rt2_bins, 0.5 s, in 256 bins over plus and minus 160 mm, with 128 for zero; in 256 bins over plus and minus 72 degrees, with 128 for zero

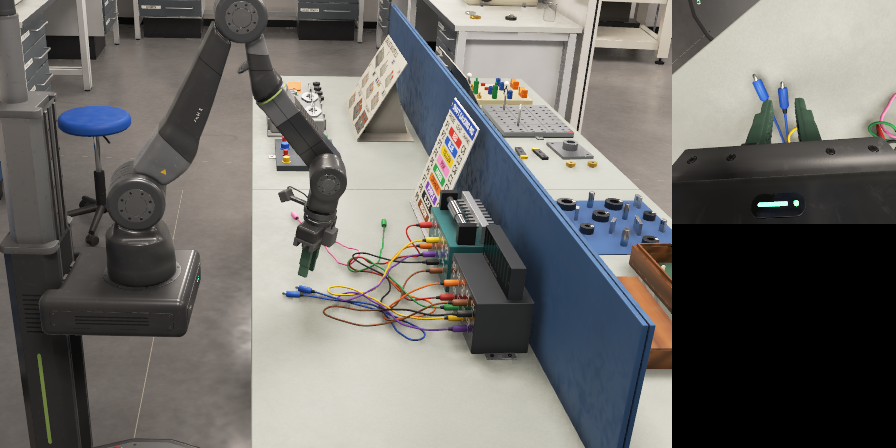R 416 10 921, -17 8 -98, 42 91 0, 24. Base. Camera 421 -1662 1786, 3 91 -41, 100 -2 3

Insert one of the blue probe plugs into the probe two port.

0 127 127 110 127 127 129 210 128 128 128
